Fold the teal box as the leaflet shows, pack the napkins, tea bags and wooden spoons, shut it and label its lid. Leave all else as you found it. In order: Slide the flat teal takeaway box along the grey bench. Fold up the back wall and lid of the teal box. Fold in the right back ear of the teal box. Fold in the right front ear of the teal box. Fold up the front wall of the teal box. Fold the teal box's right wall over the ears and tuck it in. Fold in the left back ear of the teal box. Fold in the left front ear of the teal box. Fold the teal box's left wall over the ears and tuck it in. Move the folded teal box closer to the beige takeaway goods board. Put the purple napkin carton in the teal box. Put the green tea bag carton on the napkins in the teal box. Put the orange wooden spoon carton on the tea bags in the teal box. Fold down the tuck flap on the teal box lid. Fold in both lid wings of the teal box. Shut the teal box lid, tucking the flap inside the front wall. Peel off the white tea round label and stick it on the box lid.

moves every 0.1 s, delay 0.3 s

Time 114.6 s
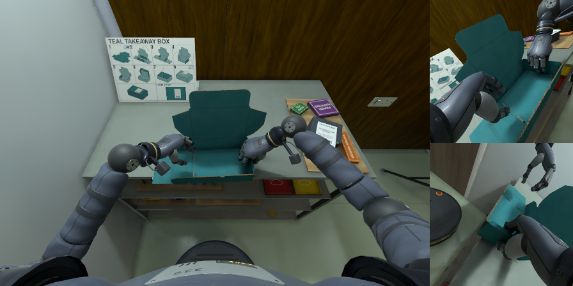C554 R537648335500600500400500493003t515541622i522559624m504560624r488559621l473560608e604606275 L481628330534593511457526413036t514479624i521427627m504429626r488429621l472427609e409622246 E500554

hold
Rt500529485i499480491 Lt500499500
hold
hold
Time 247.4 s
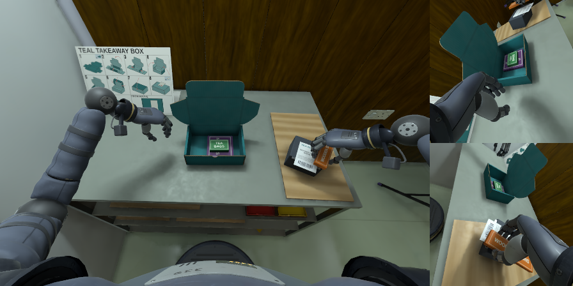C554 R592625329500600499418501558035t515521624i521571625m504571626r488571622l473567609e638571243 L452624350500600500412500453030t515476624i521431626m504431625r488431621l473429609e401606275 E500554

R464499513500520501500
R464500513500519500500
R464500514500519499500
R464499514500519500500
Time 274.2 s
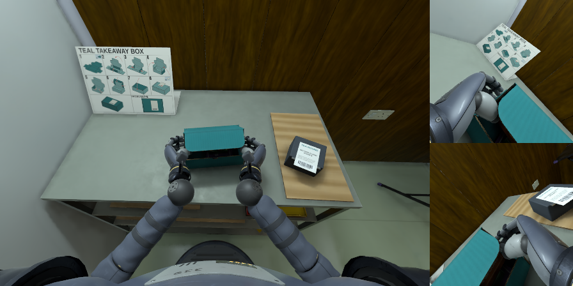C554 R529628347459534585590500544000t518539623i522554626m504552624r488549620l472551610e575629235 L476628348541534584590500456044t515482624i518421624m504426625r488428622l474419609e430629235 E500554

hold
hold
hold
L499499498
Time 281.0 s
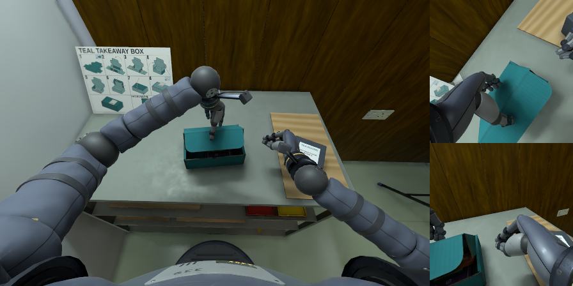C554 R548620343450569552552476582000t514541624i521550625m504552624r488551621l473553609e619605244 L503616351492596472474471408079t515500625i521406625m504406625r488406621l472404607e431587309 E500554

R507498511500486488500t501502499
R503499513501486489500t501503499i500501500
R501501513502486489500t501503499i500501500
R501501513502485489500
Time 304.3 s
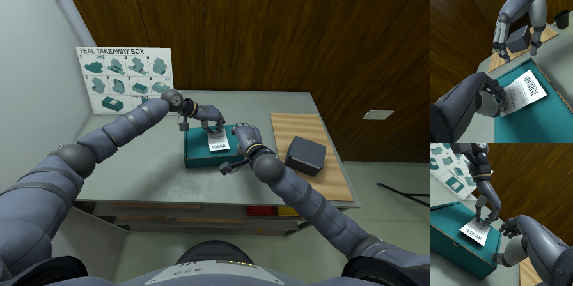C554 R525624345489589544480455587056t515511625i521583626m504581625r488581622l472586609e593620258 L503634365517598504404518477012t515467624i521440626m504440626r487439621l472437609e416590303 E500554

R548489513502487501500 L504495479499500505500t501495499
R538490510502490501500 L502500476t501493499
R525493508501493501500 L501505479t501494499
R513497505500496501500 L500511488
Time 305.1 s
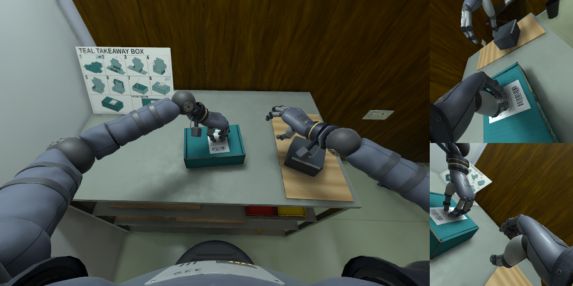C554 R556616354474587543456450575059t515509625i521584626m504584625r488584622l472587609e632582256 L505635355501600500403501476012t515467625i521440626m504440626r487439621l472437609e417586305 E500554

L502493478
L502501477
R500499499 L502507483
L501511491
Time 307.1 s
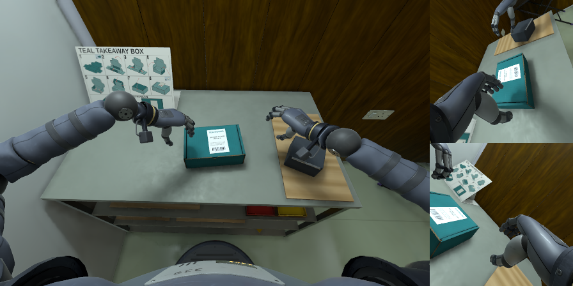C554 R556616354474587543456450575059t515509625i521584626m504584625r488584622l472587609e632582256 L470617343505600504415506448060t515490625i521416625m504415626r487415621l473413609e384577284 E500554

L477496499500495499500
L489498500500497500500
hold
hold
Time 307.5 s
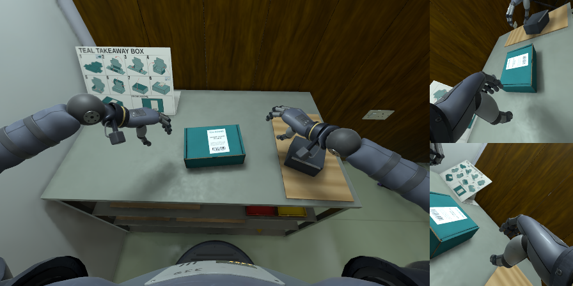C554 R556616354474587543456450575059t515509625i521584626m504584625r488584622l472587609e632582256 L453614342507600506423509436060t515491625i521416625m504415626r487415621l473413609e374570271 E500554

hold
L508502504500503501500t500497500i500505501m500504500r500504500l500504500
L518504509499505501500t500489500i500512501m500512500r500512500l500512500
L528507514499507501500t500489500i500512500m500512500r500512500l500512500
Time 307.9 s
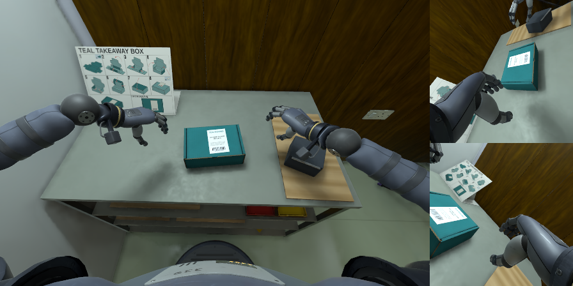C554 R556616354474587543456450575059t515509625i521584626m504584625r488584622l472587609e632582256 L451614342507600506425509435060t515491625i521416625m504415626r487415621l473413609e372569268 E500554

L535508518499510502500t500489500i500513500m500513500r500512500l500511500
L538508519500511502500t500490500i500507500m500512500r500512500l500511500
L539508519500510502500t500490500i500506500m500506500r500505500l500505500
L538509518499510502500t500496499i500506499m500505499r500505500l500505500
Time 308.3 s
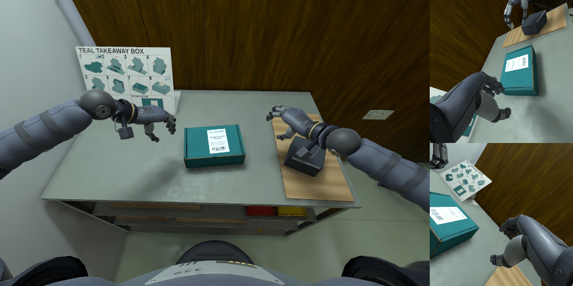C554 R556616354474587543456450575059t515509625i521584626m504584625r488584622l472587609e632582256 L460616346506600504419507442039t515481625i521427626m504427626r487427622l473425609e377573276 E500554

L538508519499510501500t500498499i500502499m500501499
L538508519500510501500t500494498i500504499m500503499
L538508518500510502500t500498500i500501500m500501500
L538508518500510502500t500495499i500503500m500501500
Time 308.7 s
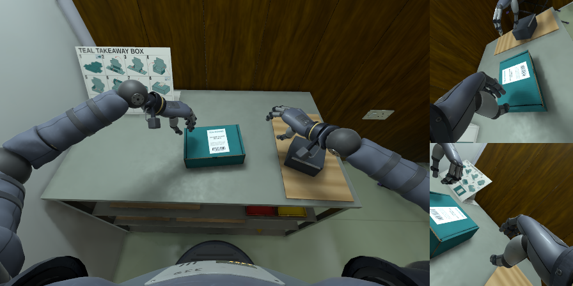C554 R556616354474587543456450575059t515509625i521584626m504584625r488584622l472587609e632582256 L477620355503600502410504456020t515472624i521436625m504436625r487436622l473433609e392578292 E500554

L536509517499510501500t501487496i500507498m500504499
L531513514500508501500t500499500i500501500m500501500e535500516
L525517510500505501500t501495499i500503499m500502500
L516520505t499508503i500496502m500498501
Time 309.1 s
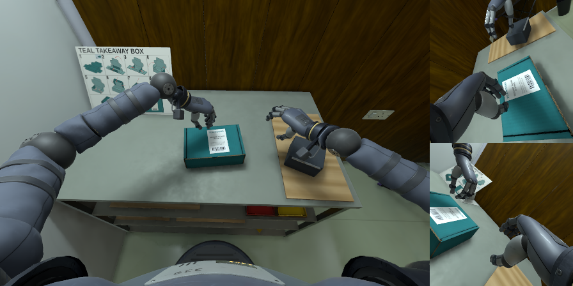C554 R556616354474587543456450575059t515509625i521584626m504584625r488584622l472587609e632582256 L494624363501600500405501470014t515467623i521439625m504438625r487437622l473435609e409581304 E500554

L509519501
L504517500
L501513500i500499500m500499500
L499507500
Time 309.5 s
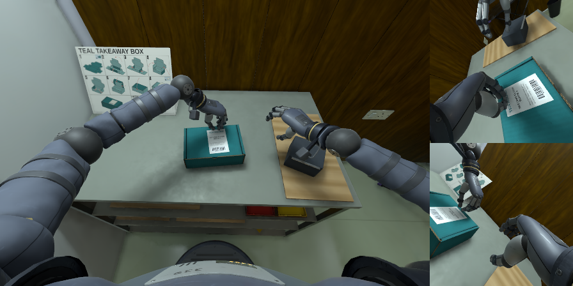C554 R556616354474587543456450575059t515509625i521584626m504584625r488584622l472587609e631582255 L503631366500600499403499476010t515465623i521440625m504439625r487437622l473435609e422582309 E500554

Li500498500
L499506500500500500500
Lt501501500
Li501498500
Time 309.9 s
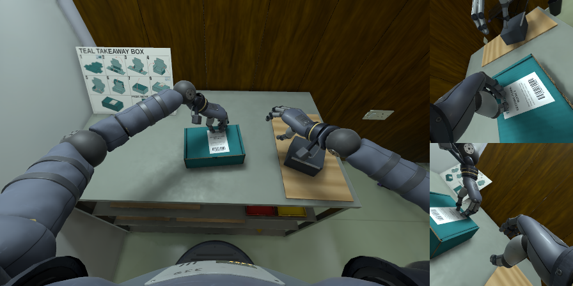C554 R556616354474587543456450575059t515509625i521584626m504584625r488584622l472587609e632582256 L504635367500600500403500476015t515468624i521439625m504438625r487437622l473435609e424584309 E500554

L499506499
L499504499
L499497499
L498488499i500498500m500499500
L496476498500499499500t500505501i500494501m500494501r500495500l500495501
L491471496500498499500t500515501i500486501m500485501r500485501l500487501
L478475490500495499500t500520500i499482500m500481500r500480500l500484500
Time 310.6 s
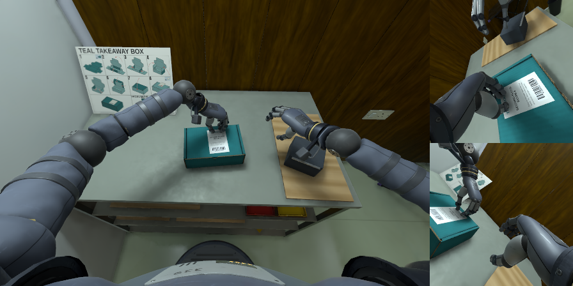C554 R556616354474587543456450575059t515509625i521584626m504584625r488584622l472587609e632582255 L504634366500600500403500476017t515469624i522437625m504438625r487437622l473435609e424584308 E500554

L466483484501491499500t500516499i499486499m500485499l501487499e457493484
L458489480501489498500r500492499l500491499
L456491479500489498500i500497500m500497500
L456492479500489498500
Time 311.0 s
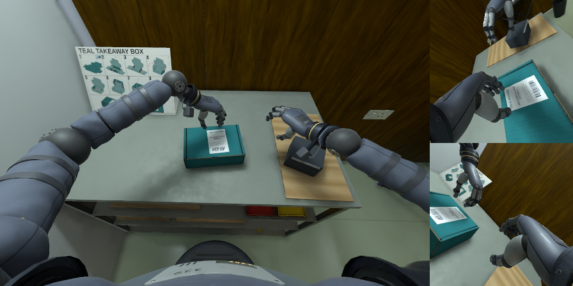C554 R556616354474587543456450575059t515509625i521584626m504584625r488584622l472587609e631582256 L497623363501600501404501471049t515485625i521421626m504421626r487420622l472420610e416581307 E500554

L457492480501489498500l500499500
L457492479500489498500
L456492479500489499500
L456492480501489499500
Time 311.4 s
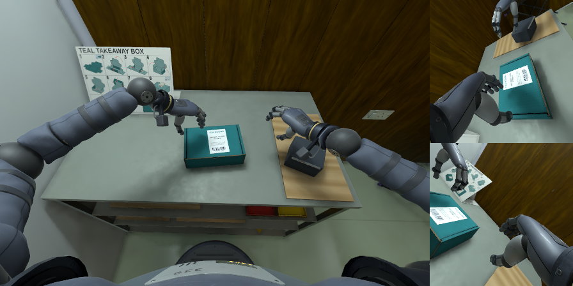C554 R556616354474587543456450575059t515509625i521584626m504584625r488584622l472587609e632582256 L478619354504600503411505455059t515490624i521416626m504416625r487415621l472414609e396579295 E500554

L459493481501490498500
L469494485500492498500
L479496490499495499500
L490498495
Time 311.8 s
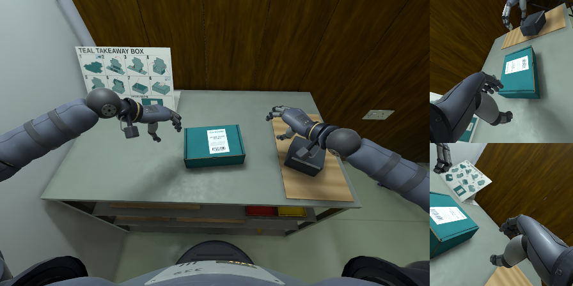C554 R556616354474587543456450575059t515509625i521584626m504584625r488584622l472587609e632582256 L459615346506600506420508440060t515490624i521416626m504416625r487415621l472413610e379574279 E500554

L497500499500499501500
hold
L500500500500500500500
hold
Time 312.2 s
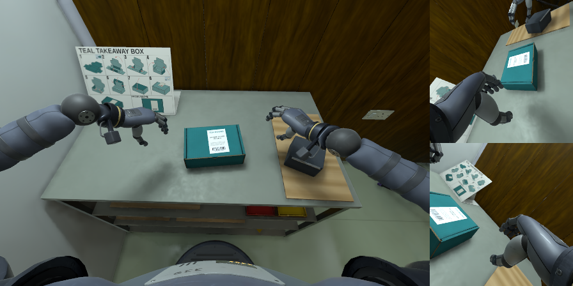C554 R556616354474587543456450575059t515509625i521584626m504584625r488584622l472587609e632582256 L451614342507600506424509435060t515490624i521416626m504416625r487415621l472413610e373570269 E500554

hold
hold
hold
hold
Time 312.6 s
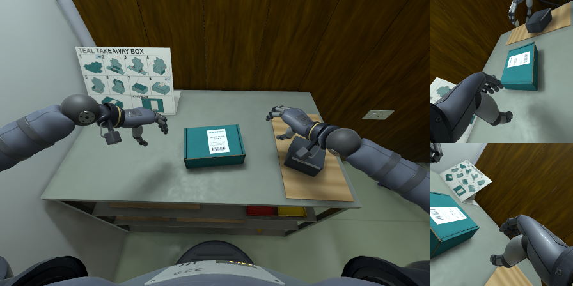C554 R556616354474587543456450575059t515509625i521584626m504584625r488584622l472587609e632582256 L451614342507600506425509435060t515490624i521416626m504416625r487415621l472413610e372569268 E500554

hold
hold
hold
hold
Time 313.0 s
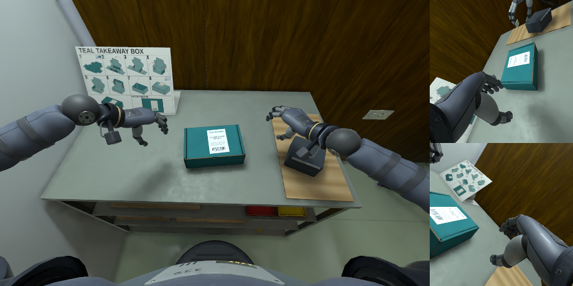C554 R556616354474587543456450575059t515509625i521584626m504584625r488584622l472587609e632582256 L451614342507600506425509435060t515490624i521416626m504416625r487415621l472413610e372569268 E500554

hold
hold
hold
hold
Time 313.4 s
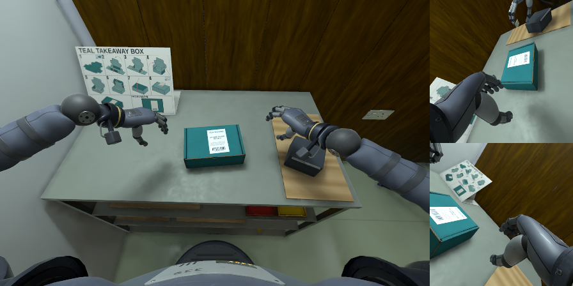C554 R556616354474587543456450575059t515509625i521584626m504584625r488584622l472587609e632582256 L451614342507600506425509435060t515490624i521416626m504416625r487415621l472413610e372569268 E500554

done
